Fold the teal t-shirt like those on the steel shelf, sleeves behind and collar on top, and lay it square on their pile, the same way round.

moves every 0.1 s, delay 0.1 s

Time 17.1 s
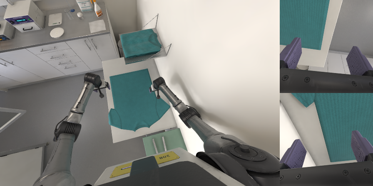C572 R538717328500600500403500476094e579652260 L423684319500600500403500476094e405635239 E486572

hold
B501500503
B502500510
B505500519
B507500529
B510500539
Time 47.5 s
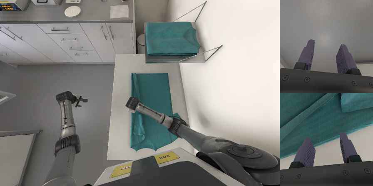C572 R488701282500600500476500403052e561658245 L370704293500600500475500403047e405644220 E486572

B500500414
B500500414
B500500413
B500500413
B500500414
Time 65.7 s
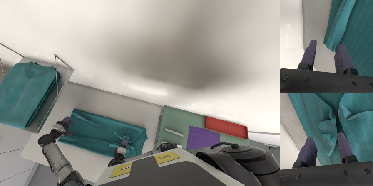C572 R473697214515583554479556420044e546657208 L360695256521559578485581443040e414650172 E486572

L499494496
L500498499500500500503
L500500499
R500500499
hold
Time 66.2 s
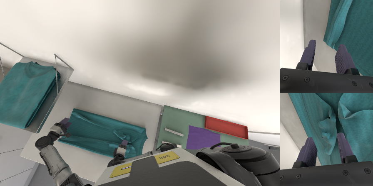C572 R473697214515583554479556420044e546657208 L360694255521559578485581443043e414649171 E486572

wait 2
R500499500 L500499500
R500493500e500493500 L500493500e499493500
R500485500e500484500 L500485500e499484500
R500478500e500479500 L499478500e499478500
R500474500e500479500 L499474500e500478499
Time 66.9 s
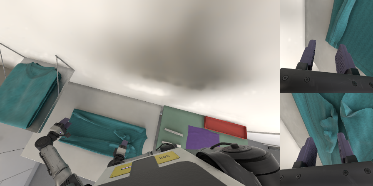C572 R473697214515583554479556420044e546656208 L360694255521559578485581443043e414648170 E486572

R500475500e500479500 L500475500e500479499
R500478500e500479500 L501478500e500479499
R500480500e500479500 L501480500e500479500
R500481500e500479500 L500480500e500479501
R500485500e500479500 L499485500e500480503
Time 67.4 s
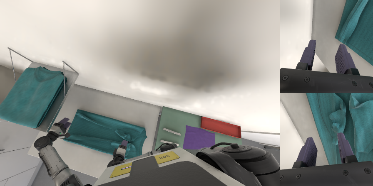C572 R473696214515583554479556420044e546656208 L360692255521559578485581443043e414648170 E486572

R500492500e500487500 L500493500e500488503
hold
hold
L500499500
hold
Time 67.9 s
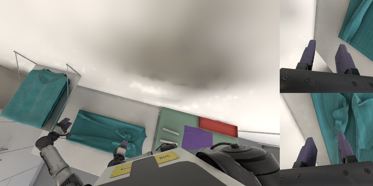C572 R473697214515583554479556420044e546657208 L360694255521559578485581443043e414649171 E486572

hold
B498498504
B496493513
B493487523
B490481533
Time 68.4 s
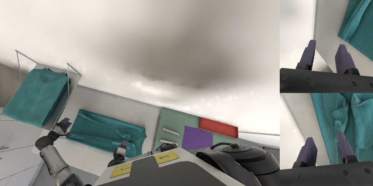C572 R473697214515583554479556420044e547657208 L359694255521559578485581443043e415649169 E486572

B486476542
B482472550
B478468557
B474464565
B469462571
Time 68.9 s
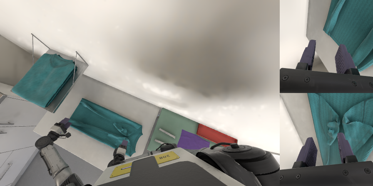C572 R473697214515583554479556420044e548657208 L359694255521559578485581443043e417649167 E486572

B464461575
B461461578
B457462580
B454464581
B452466581
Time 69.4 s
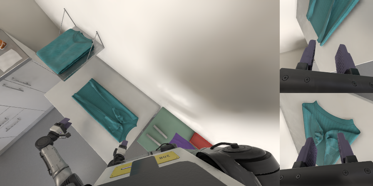C572 R473697214515583554479556420044e548657207 L360694255521559578485581443043e417649165 E486572

B452470579
B452475577
B453480573
B456483567
B460487561
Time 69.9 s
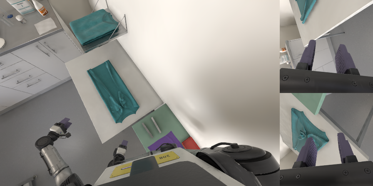C572 R473697213515583554479556420044e547657207 L360694254521559578485581443043e416649166 E486572

B465491554
B471493546
R499500502 B476495537
B482498528
B489499518
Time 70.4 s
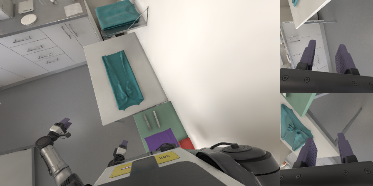C572 R473697214515583554479556420044e546657208 L360694255521559578485581443043e414649169 E486572

B495499509
hold
hold
hold
hold
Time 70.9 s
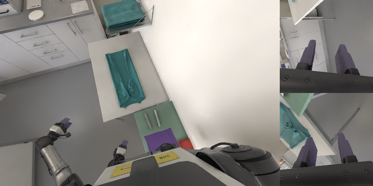C572 R473697214515583554479556420044e546657208 L360694255521559578485581443043e414649171 E486572

hold
R499499507499499500500e502500498 L505501503498499500500
R497497515497498500500e504500496 L510501505496498500500
R496496520496498501500e504500496 L515502507495497500500
R496496522496497501503e503500498 L518502508494496500500
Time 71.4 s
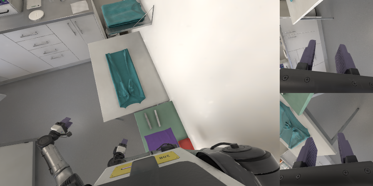C572 R472696218514585552480553418044e547657207 L363694256519562576486579440043e416650170 E486572

R497497526495497501500e503501505 L520502510493496500500
R497497529494497501500e502503514 L521502511492496500500
R497496533494496501500 L524503512491495499500
R497496534493495501500 L526503512491494499503
R498497536493495501500 L528503512490494500500
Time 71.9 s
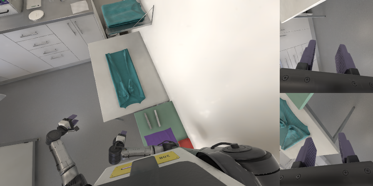C572 R470694233509590543485544411047e548659214 L374696262513572568493569428043e422652170 E486572

R499498538493496501500 L529503513489494500500
R500499539492495501500 L530503515489494500500
R501498540491495501500 L531503515489494499500
R503499541491495501500 L533503515488494499500
R503499541492495502500 L533504515488493500500
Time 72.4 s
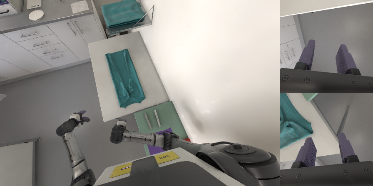C572 R470693256504596528493528404047e548659227 L392697270506586551503551414046e431656176 E486572

R504500540492495502500 L533504516488493500500
R505500540491495501500 L534503515488494499503
R505501539492493500500 L532502515488494499500
R506501539494492500500 L532503515488493500500
R509503537495491500500 L532503514488494500500
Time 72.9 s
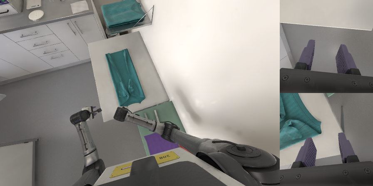C572 R472694276500599514503514401047e548657242 L408699277502594533514533406048e442660189 E486572

R511505536495491500500 L531503513489494500500
R511506534496491499500 L528502512490494500500
R511507532496491499503 L527502512490495499500
R512508529496492500500 L525502511491495499500
R512508527497493500500 L523501510492495500500
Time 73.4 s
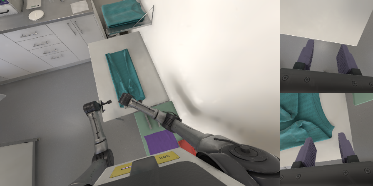C572 R478697294500600506520506402048e551654255 L423700284500599514525514404049e451660202 E486572

R511507524497493500500 L521501508492496500500
R511507521497494499500 L518501508493497500500
R509506518498495499500 L515501508495497500500
R507505514498496500500 L513501505495497500500
R504503508 L508500502
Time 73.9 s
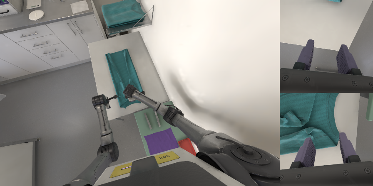C572 R483701306500600501531500405050e553651263 L433701289500600502531502405049e456659210 E486572

R502501503 L503500501
hold
hold
hold
Re496502493
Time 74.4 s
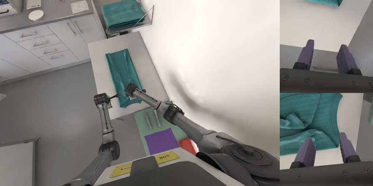C572 R484701307500600500532500405050e553650263 L435701289499600500532500405049e456659211 E486572

Re490505485
R499500499e487506482
Re489505485
hold
hold
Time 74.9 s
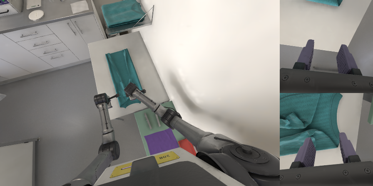C572 R484701307500600500532500405050e548653257 L435701289499600500532500405049e456659211 E486572

hold
Le494500499
Le480501496
Le467501494
Le462500494
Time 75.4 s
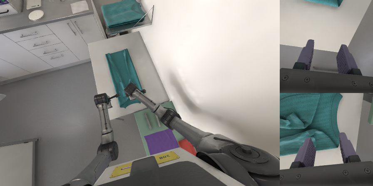C572 R484701307500600500532500405050e548653257 L435701289499600500532500405049e449659209 E486572

Le461498496
L500500501500500499500e461495498
Le461493500
Le461492501
L500500499e471493501
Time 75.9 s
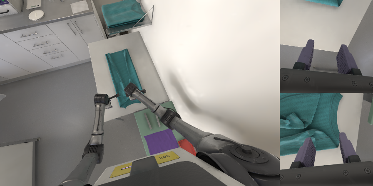C572 R484701307500600500532500405050e548653257 L435701290499600500532500405049e428657208 E486572

Le487496501
hold
hold
hold
R503501501 L502502501
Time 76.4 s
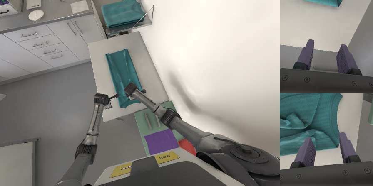C572 R484701307500600500532500405050e548653257 L435701289500600500532500405049e425656208 E486572

R507503502 L507504503
R514507505 L513506505
R519510507 L518509507500500500503
R523514508 L522514508
R525517508 L524517509
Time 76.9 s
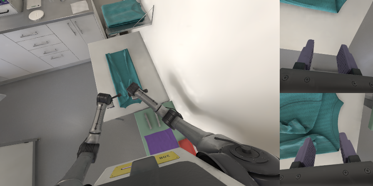C572 R491704310500600500532500405050e554653257 L441705292500600500532500405049e430657212 E486572

R525521508 L524521509
R524524508 L523524509
R520526507501499500500 L519526507
R516527506 L515526505
R511527504500500500500 L511526503e508499508
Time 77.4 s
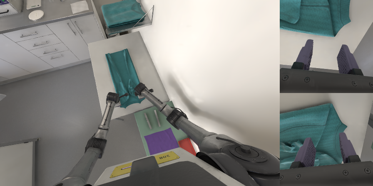C572 R503717314500600500533500406050e560654258 L452717296500600500532500405052e439657218 E486572

R507526503 L507526502e505498508
R504523501 L504523502
R502520501 L502520501
R502515501 L501515500
R500509501 L501509500
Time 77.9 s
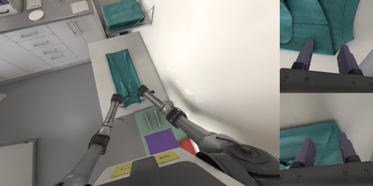C572 R506730315500600500532500405050e557653259 L456730297500600500532500405052e442656222 E486572

R500504500
L500501500
hold
hold
hold
R500502500 L500501500
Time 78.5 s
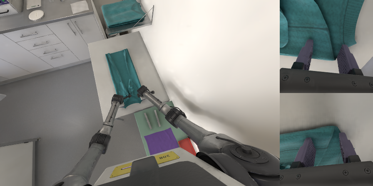C572 R506731315500600500532500405050e556653260 L456731297500600500532500405052e442656222 E486572

R500503500 L500502500
R499503500
R500503500 L500501500
R500504500 L500502500
R500504500
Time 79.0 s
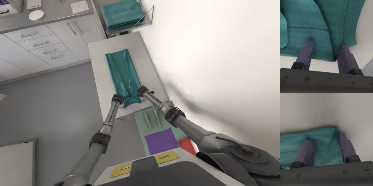C572 R506733315500600500532500405050e555652260 L456732297500600500532500405052e443656222 E486572

R500504499 L500501500
L500502500
hold
hold
L500501499
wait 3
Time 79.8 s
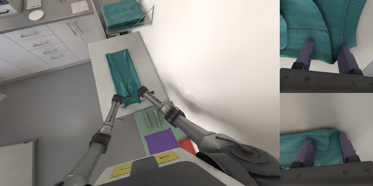C572 R506733315500600501532501405050e555652260 L456733298500600500532500405051e443656223 E486572

R501503499500500500500 L500501499502500500500
R501503499502500501500 L500502499504500501500
R501503498503500501500 L499502499504500501500
R501503498502500501500 L500502499503500501500
hold
